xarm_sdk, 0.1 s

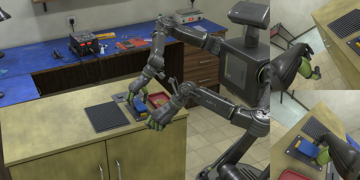R 571 -117 44, 0 0 -100, 100 -1 0, 43, tips 15 17 124, 24 75 126, 6 75 125, -10 43 56, -22 41 51. L 581 126 58, -1 -22 -98, -100 1 0, 29, tips 16 -16 107, 16 -77 108, 6 -44 74, -10 -40 66, -21 -39 59. Base. Camera 1102 1204 918, -32 -81 -49, -92 39 -5
right.set_servo_cartesian([570.6, -116.7, 44.1, 179.9, -0.2, 89.3])
right.set_gripper_position(380)
right.move_thumb(15.2, 17.2, 124.3)
right.move_index(23.6, 75.1, 125.6)
right.move_middle(6.2, 75.1, 124.9)
right.move_ring(-10.5, 43.3, 55.6)
right.move_little(-22.0, 41.4, 50.7)
left.set_servo_cartesian([581.2, 125.7, 58.0, 179.8, -12.5, -90.8])
left.set_gripper_position(260)
left.move_thumb(16.1, -16.0, 107.1)
left.move_index(16.5, -76.8, 107.8)
left.move_middle(6.1, -43.9, 74.0)
left.move_ring(-9.7, -40.3, 65.8)
left.move_little(-21.1, -39.5, 59.3)
base.move(0.0, 0.0, 0.0)

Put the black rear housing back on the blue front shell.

right.set_servo_cartesian([571.9, -118.0, 39.1, 179.9, -0.2, 89.4])
right.set_gripper_position(251)
right.move_thumb(16.5, 33.6, 121.4)
right.move_index(22.6, 65.6, 124.2)
right.move_middle(6.0, 66.6, 122.9)
right.move_ring(-10.7, 43.6, 55.3)
right.move_little(-21.6, 41.4, 50.8)
left.set_servo_cartesian([581.4, 125.8, 57.9, 179.8, -12.5, -90.8])
left.move_thumb(15.3, -15.7, 107.0)
left.move_index(16.5, -76.9, 107.8)
left.move_middle(6.1, -43.9, 74.1)
left.move_ring(-9.7, -40.3, 65.4)
left.move_little(-21.8, -39.6, 58.8)
base.move(0.0, -0.1, 0.0)
